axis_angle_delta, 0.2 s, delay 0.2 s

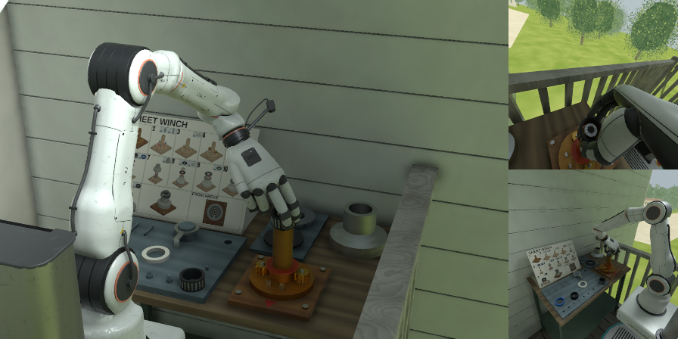R 527 -208 210, 23 -28 -93, -77 -63 0, 53, tips 22 27 177, 34 101 178, 8 103 178, -14 60 79, -31 60 72. Base. Camera -803 -580 952, 86 29 -42, 32 -95 1

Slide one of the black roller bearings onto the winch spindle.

position: 0.1 -0.1 -0.8; rotation: 0.67 0.74 0.00 5.0; gripper: 3.9; thumb: 0.2 2.0 -0.3; index: -0.1 -1.0 -0.2; middle: 0.1 -1.0 -0.2; ring: 0.0 0.0 0.0; little: 0.1 0.0 0.0
base: 0.0 0.0 0.0
